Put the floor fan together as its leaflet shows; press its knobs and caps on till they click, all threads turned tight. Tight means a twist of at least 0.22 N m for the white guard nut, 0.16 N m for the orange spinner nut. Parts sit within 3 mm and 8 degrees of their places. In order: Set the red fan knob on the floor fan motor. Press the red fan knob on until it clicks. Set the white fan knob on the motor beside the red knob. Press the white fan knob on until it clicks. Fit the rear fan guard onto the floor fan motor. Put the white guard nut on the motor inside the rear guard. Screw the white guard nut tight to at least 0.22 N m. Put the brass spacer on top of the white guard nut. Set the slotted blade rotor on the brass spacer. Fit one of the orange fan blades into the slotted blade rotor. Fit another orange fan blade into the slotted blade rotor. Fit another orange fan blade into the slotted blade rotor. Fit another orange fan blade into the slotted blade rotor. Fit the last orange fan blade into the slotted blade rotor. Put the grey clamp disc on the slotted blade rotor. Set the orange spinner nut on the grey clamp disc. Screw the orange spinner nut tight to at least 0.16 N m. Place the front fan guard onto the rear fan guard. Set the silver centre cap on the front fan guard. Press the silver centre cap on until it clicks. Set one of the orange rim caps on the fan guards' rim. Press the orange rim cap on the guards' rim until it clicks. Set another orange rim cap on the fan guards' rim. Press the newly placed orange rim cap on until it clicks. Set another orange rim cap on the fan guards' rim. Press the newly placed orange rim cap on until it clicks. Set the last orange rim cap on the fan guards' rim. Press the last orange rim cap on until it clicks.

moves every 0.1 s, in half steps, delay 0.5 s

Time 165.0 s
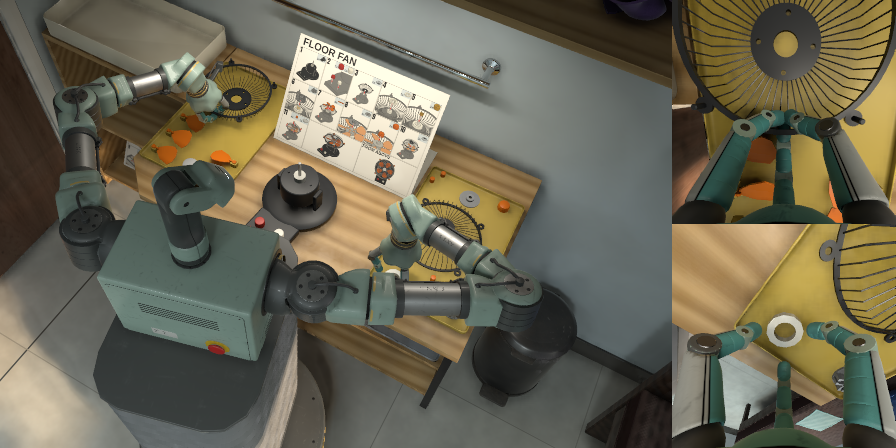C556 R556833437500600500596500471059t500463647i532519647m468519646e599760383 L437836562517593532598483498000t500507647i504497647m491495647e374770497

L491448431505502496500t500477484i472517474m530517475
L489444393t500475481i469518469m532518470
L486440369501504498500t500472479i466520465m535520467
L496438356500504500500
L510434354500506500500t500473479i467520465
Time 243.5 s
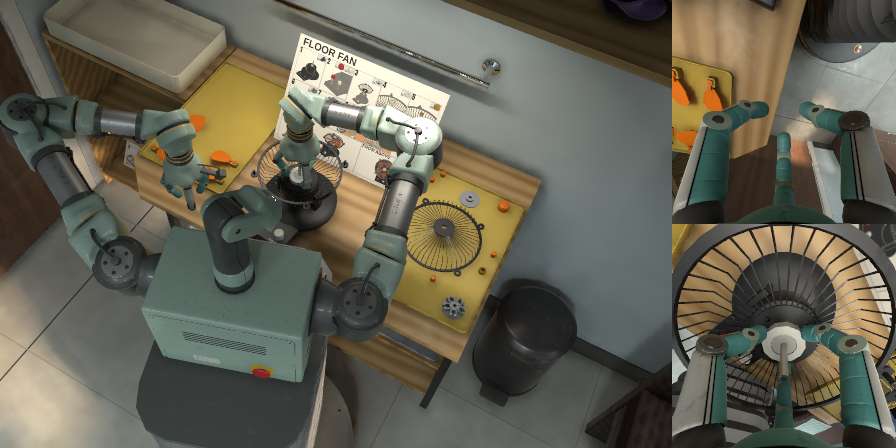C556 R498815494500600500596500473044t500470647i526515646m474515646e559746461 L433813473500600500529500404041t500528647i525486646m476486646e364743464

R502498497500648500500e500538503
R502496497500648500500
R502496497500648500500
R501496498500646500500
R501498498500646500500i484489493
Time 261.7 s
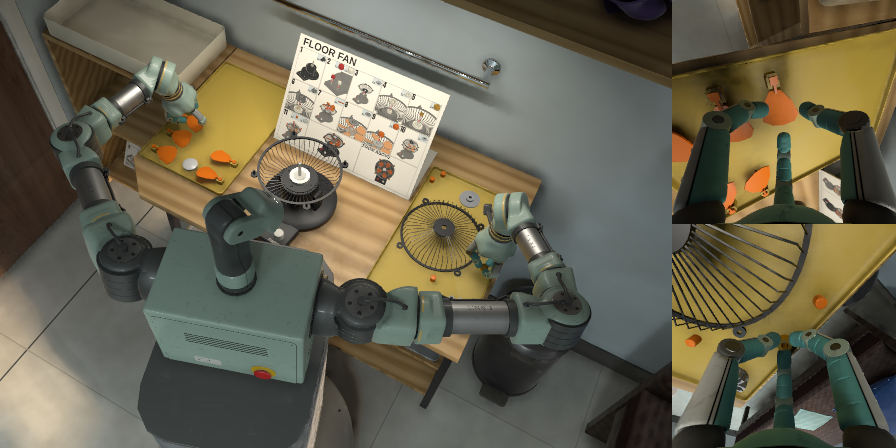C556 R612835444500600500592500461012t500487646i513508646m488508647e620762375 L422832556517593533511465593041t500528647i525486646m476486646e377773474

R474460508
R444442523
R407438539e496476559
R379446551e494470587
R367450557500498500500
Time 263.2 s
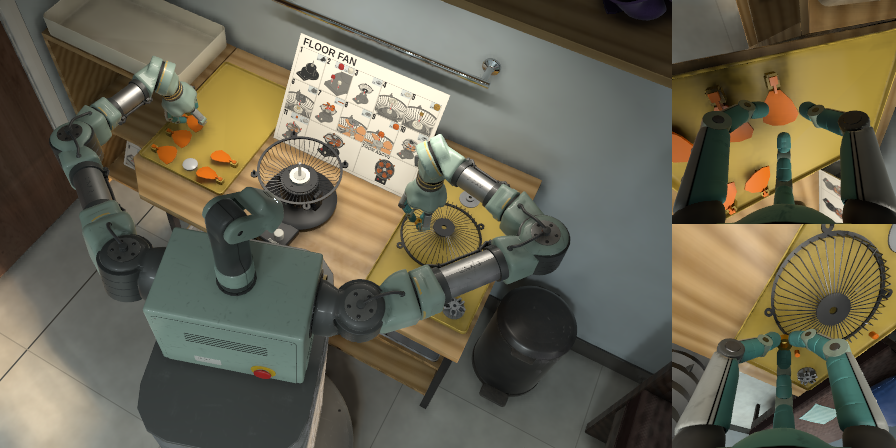C556 R567814464500600500592499461012t500487646i513507646m487507647e613752408 L422832556517593533511465593041t500528647i525486646m476486646e377773474

R368458555502498501500
R367460557
R368464555
R368466555
R384476547
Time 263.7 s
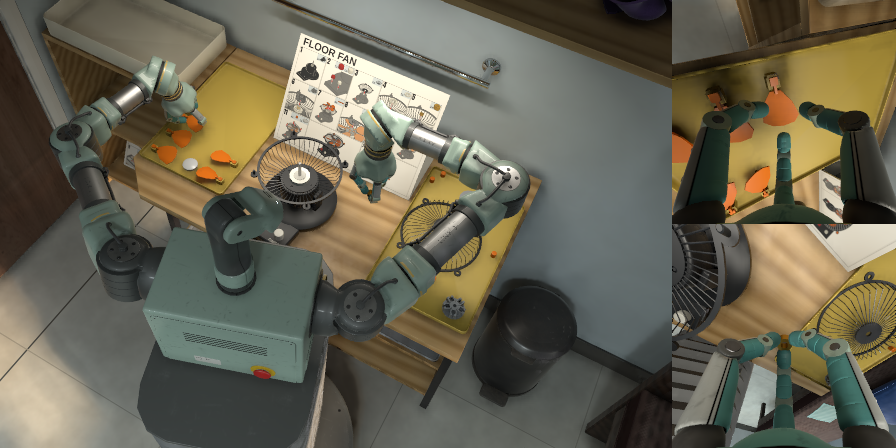C556 R537804477500600499593500463012t500487646i513507646m487507647e597744434 L422833556517593533511465593041t500528647i525486646m476486646e377773474

R413490535
R448500521
R472504512502498501500
R486502505
Rt500509497i490493494m510492494
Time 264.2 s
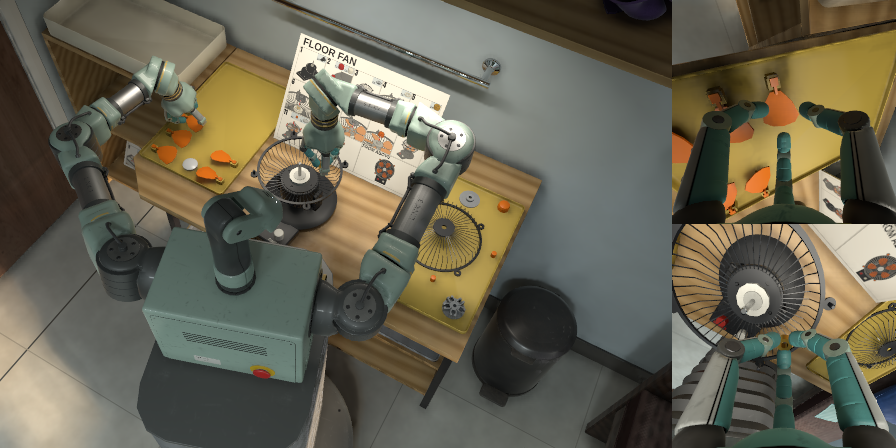C556 R508796490500600500593500464012t500487646i513507646m487507647e572738453 L421833556517593533511465593041t500528647i525486646m476486646e377773474

hold
hold
hold
hold
hold
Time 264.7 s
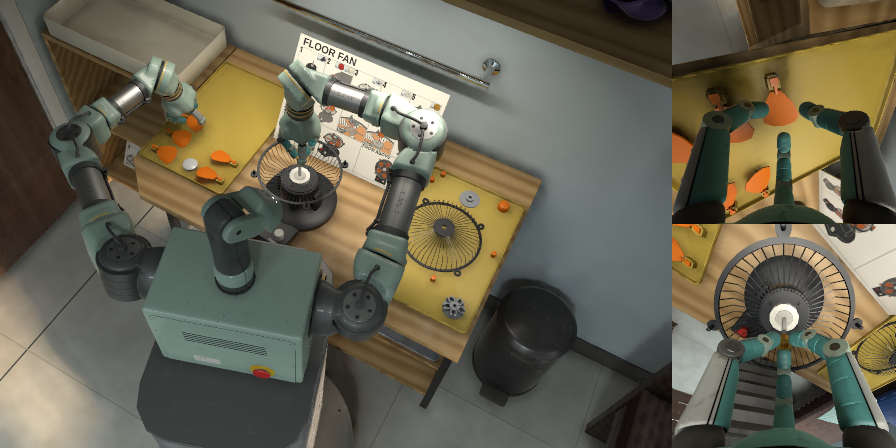C556 R498796494500600500593500464012t500487646i513507646m487507647e559738459 L422833556517593533511465593041t500528647i525486646m476486646e377773474

hold
R505498496
R506498495
hold
hold
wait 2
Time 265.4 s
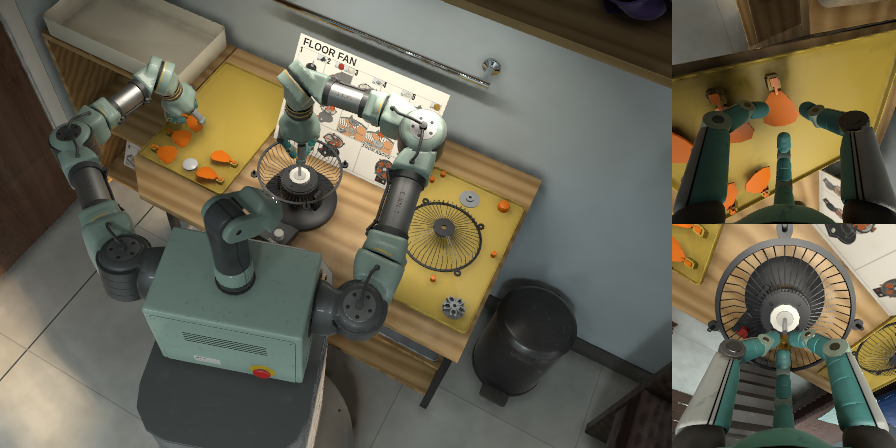C556 R497796494500600500593500465012t500486647i513507646m487506647e559738459 L421833556517593533511465593041t500528647i525486646m476486646e377773474

hold
Rt500510495i492493495m511494494
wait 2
R500508500
R499518502
R500524500
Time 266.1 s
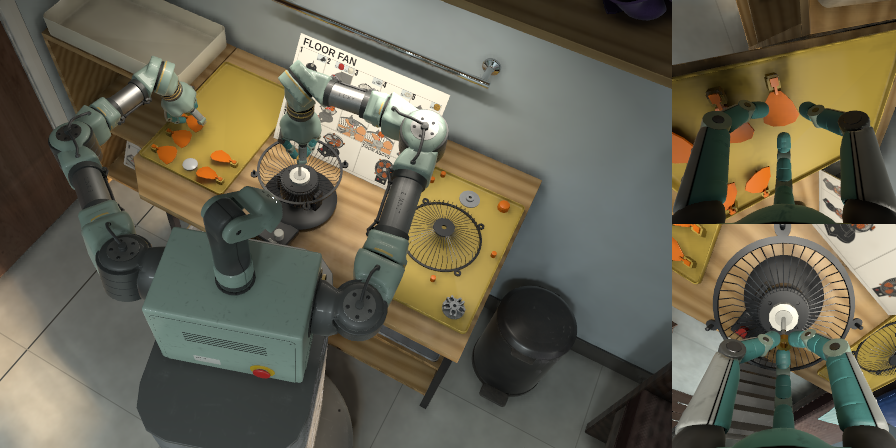C556 R498796494500600500593500465012t500486647i513507646m487506647e559738459 L421833556517593533511465593041t500528647i525486646m476486646e377773474

R501520498
R502516497
R501514498500500500500
R501510498
hold
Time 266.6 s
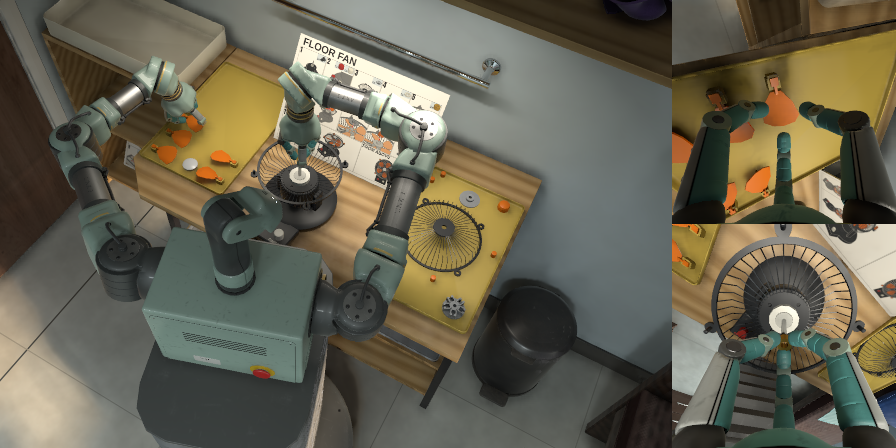C556 R498798494500600500593500464012t500487647i513507646m487507647e559739459 L421833556517593533511465593041t500528647i525486646m476486646e377773474

Ri490495495m510493494
hold
hold
R501518496
R501538496
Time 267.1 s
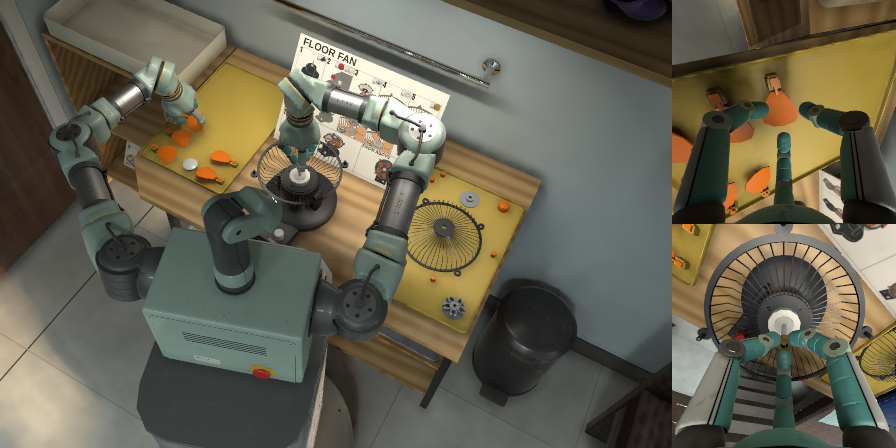C556 R498802494500600500593500464012t500487647i513506646m487507647e559742460 L421833556517593533511465593041t500528647i525486646m476486646e377773474

R502556497
R502552497t500507497i494495497m508495496
R502536497t500503499i498498499m503498499
Rt500499500i501500500m499500500
Rt500498500i502501500m498501500
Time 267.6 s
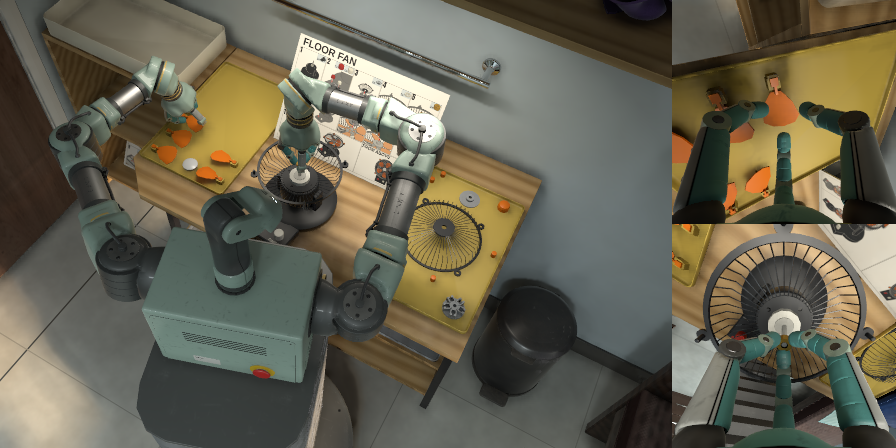C556 R498804494500600500593500464012t500487647i513507646m487507647e559742460 L421833556517593533511465593041t500528647i525486646m476486646e377773474

Rt500497500i502502500m497502500
Rt500496499i503502499m496502500
Rt500494499i505503500m495503500
Rt500493500i502501500m497502500
hold
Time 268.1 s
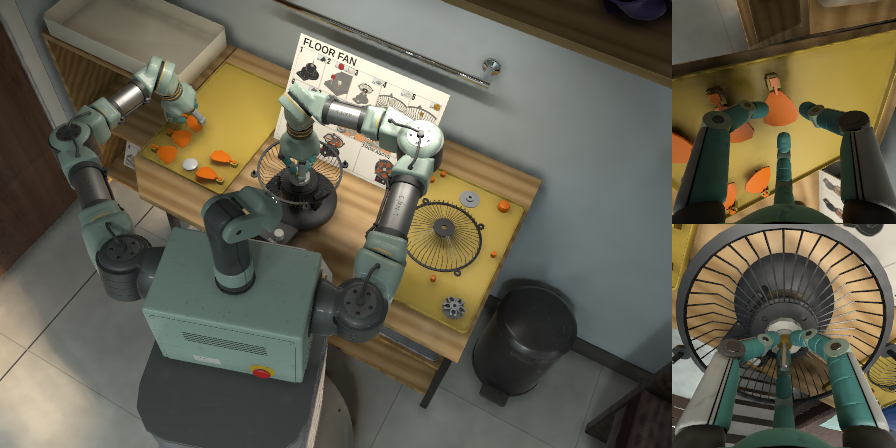C556 R498812494500600500593500464015t500485647i514508647m486507647e560748461 L421833556517593533511465593041t500528647i525486646m476486646e377773474

Rt500498500m499501500
R502492497
R501460498t500501500
R506424495t500496500i505503500m496503500
R532402474t500488500i512507500m488507500e529446477
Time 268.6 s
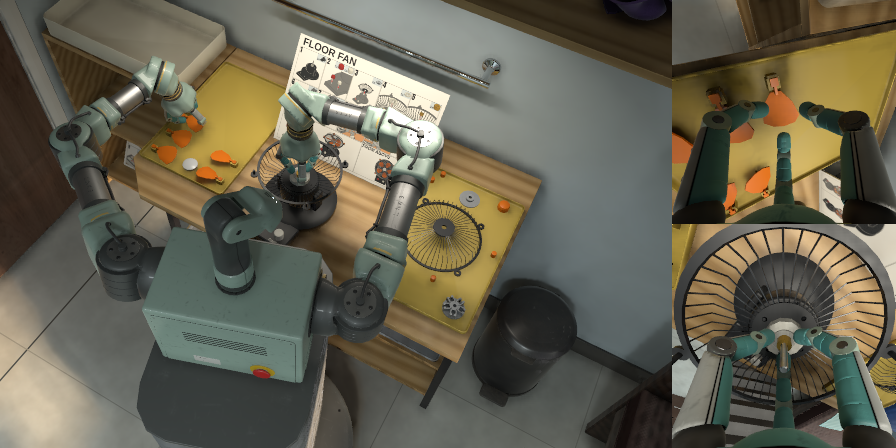C556 R498813494500600500593500464026t500479646i518510646m482510646e560748461 L421833556517593533511465593041t500528647i525486646m476486646e377773474

R563412447t500484500i515509500m486508500
R596450419500502500500
R613488406
R622518401
R622528401m499501500
R619538401498502499500
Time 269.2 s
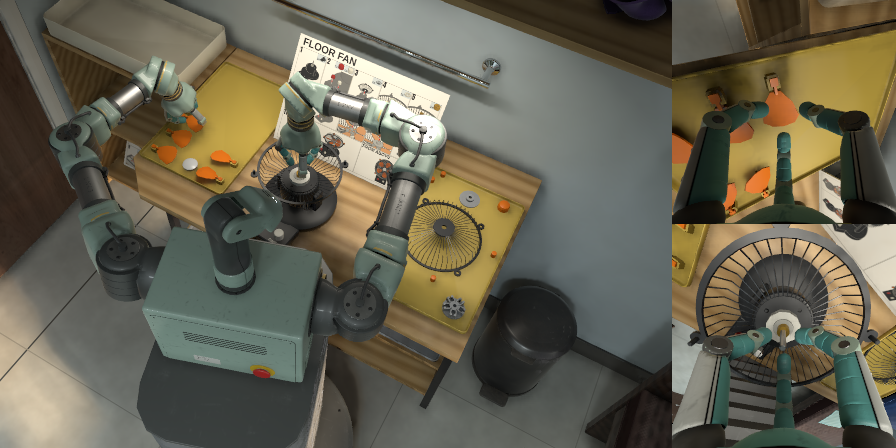C556 R499803494500600500593500465036t500473646i522513646m478513646e561742459 L421833556517593533511465593041t500528647i525486646m476486646e377773474

R616542401
R616546401
R618548403
R618548403
R617548404500502500500
